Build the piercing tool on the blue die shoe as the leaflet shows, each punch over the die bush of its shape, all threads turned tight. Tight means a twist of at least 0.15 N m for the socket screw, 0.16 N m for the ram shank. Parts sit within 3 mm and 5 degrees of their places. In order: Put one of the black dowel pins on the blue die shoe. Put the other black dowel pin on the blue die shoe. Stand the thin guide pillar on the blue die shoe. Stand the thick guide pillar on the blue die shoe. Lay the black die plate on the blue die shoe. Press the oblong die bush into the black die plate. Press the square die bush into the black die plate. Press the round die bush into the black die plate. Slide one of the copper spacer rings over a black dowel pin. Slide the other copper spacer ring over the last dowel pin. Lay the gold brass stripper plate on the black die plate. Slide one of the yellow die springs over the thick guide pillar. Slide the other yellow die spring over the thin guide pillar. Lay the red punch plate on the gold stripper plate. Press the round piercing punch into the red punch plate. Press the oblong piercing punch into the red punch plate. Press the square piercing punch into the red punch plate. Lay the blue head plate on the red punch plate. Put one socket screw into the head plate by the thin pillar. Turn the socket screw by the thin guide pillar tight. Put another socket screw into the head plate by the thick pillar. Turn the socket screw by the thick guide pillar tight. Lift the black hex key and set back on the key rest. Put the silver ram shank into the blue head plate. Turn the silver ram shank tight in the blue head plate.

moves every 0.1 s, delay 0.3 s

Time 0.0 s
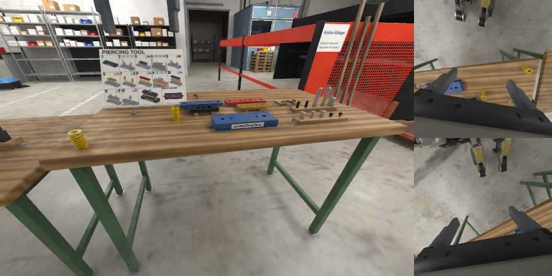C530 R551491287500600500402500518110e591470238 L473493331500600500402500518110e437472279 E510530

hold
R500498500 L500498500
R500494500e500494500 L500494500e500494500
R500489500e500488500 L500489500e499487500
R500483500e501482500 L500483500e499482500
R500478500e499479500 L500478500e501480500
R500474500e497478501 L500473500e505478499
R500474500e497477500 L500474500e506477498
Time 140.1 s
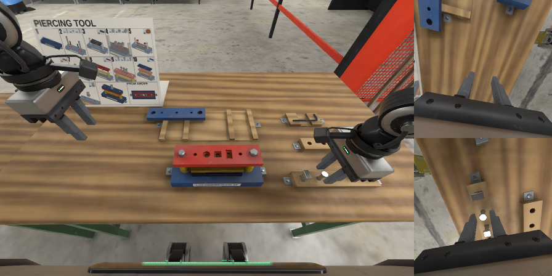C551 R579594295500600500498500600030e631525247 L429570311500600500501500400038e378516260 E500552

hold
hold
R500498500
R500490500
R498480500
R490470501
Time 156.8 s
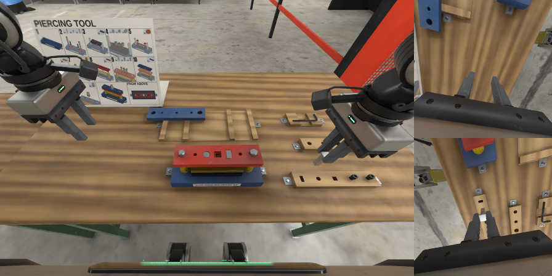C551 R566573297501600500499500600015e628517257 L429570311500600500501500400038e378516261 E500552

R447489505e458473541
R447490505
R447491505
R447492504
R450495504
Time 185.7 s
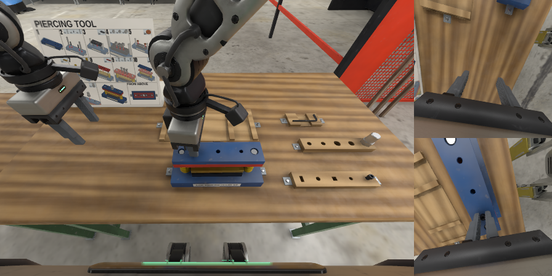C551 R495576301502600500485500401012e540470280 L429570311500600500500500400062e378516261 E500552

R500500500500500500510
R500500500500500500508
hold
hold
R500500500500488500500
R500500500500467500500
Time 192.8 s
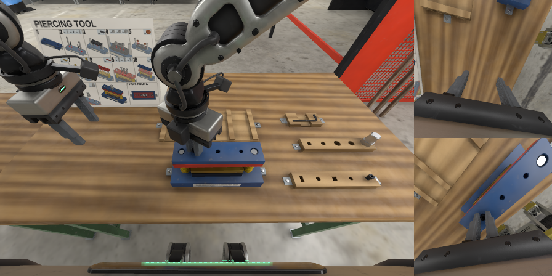C551 R494576301501600502578500438012e551478290 L429570311500600500500500400062e378516261 E500552

R500500500501553500500
R500500500501541500500
R500500500500521500500
hold
hold
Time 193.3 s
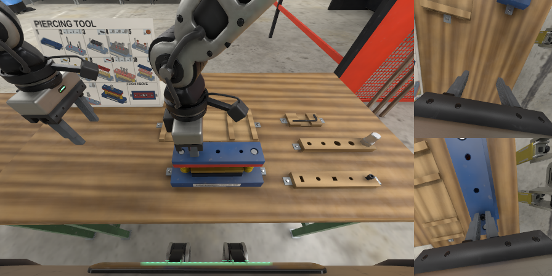C551 R494576301502600500501500400012e542472282 L429570311500600500500500400062e378516261 E500552

R500500500500499500510
R500500500500499500508
R500500500500496500500
R500500500500478500500
R500500500500458500500
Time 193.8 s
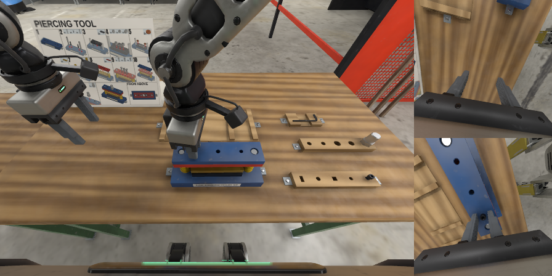C551 R494576301502600500483500401022e540471280 L429570311500600500500500400062e378516261 E500552

R500500500500449500500
R500500500500447499500
R500500500500446499500
R500500501500447500500
R500500500500447500500
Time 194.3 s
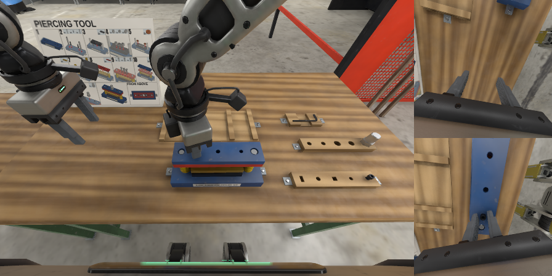C551 R494576301502600501533500406020e545473285 L429570311500600500500500400062e378516261 E500552

R500500500500447500500
R500500500500447500500
R500500500500447500500
R499500500500446499500
R499500500500446499500
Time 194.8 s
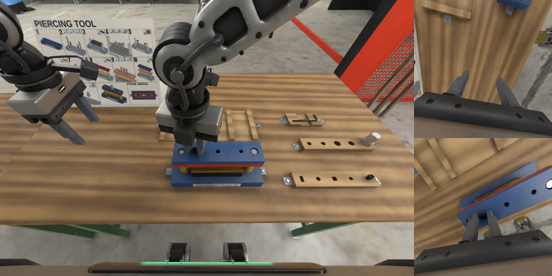C551 R494576301500600502599500486020e553480293 L429570311500600500500500400062e378516261 E500552

R500500500499447500500
R500500500499447500500e507513507
R500500500500447500500
R499500500500446500500
R500500500500446500500
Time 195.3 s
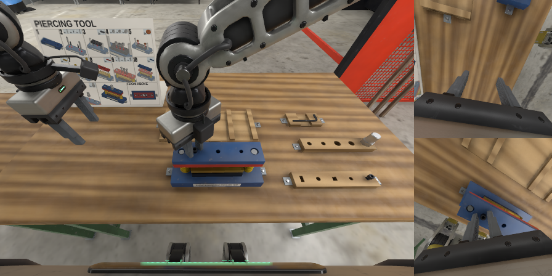C551 R494576301499600501566500575020e560490299 L429570311500600500500500400062e378516261 E500552

R500500500500447500500
R500500499500447500500
R500500500500447499500e503512505
R500500500500446499500
R500500499499446500500e501509503
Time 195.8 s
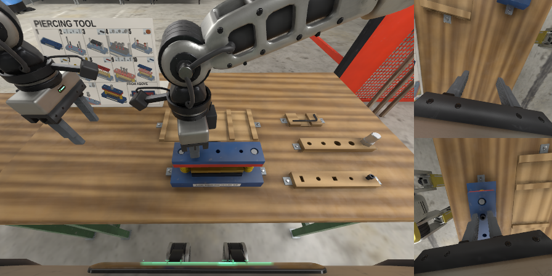C551 R494576301499600500474500596020e563497303 L429570311500600500500500400062e378516261 E500552

R501501500499447500500
R500500500500447500500
R500500500500446500500
R500500500500446499500
R500500500500447499500e499506502
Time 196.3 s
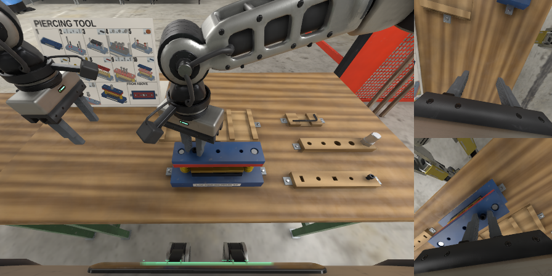C551 R494576301500600499405500531020e564503305 L429570311500600500500500400062e378516261 E500552

R500500500500447500500
R500500500500446500500
R501500500499450500500
R500500500499468500500
hold
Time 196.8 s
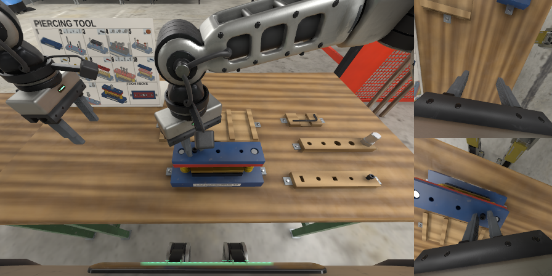C551 R494576301501600499422501438020e565508306 L429570311500600500500500400062e378516261 E500552

hold
R500500500501500500480
hold
hold
hold
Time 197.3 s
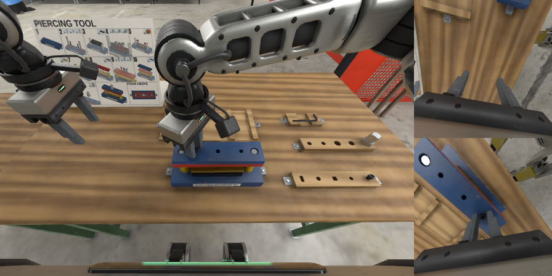C551 R494576301502600499451500413020e565511307 L429570311500600500500500400062e378516261 E500552

R500500500500504500500
R500500500500522500500e500495499
R500500500500542500500
R500500500500552500500
R500500500500553500500e498489497
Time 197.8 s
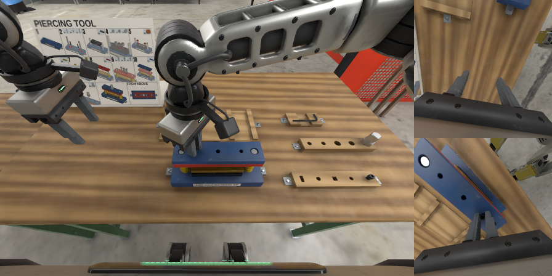C551 R494576301501600500446501416012e565510307 L429570311500600500500500400062e378516261 E500552

R500500500500553500500
R500500500500554500500
R500500500500554500500
R499500500500553500500
R499500500501553500500e498488496
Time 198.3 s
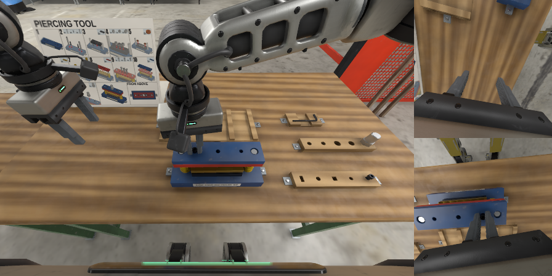C551 R494576301501600499400501495012e564506306 L429570311500600500500500400062e378516261 E500552

R499500500501554500500
R499500500501554500500
R499500500500553501500e497487495
R499500500500553501500
R499500500501554501500
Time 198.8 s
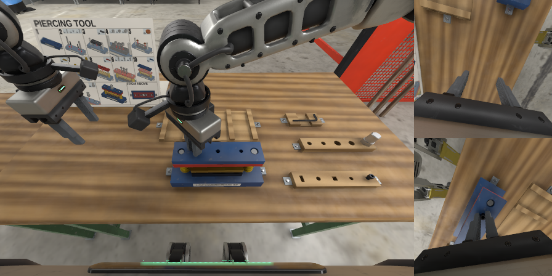C551 R494576301500600499441500581012e564500304 L429569311500600500500500400062e378516261 E500552

R499500500501554500500
R499500500501553500500
R499500500500553500500e492484492
R499500500501554501500
R499500500501554500500
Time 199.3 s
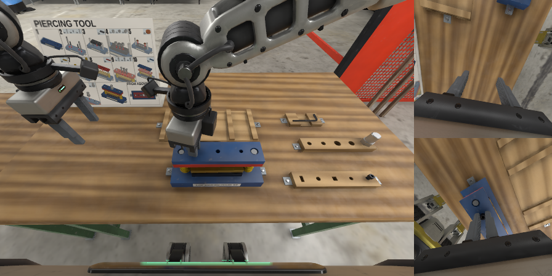C551 R494576301499600501535500594012e562494301 L429570311500600500500500400062e378516261 E500552

R500500501500553500500
R500500501500553500500
R500500501501554500500e487483488
R500500500501554500500
R500500500501553500500
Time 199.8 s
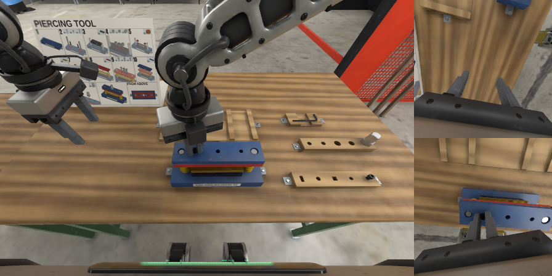C551 R494576301500600502597500523012e557486297 L429570311500600500500500400062e378516261 E500552

R500500500500553500500
R500500500500554500500
R500500500500554500500
R500500500501553500500
R500500500501553500500
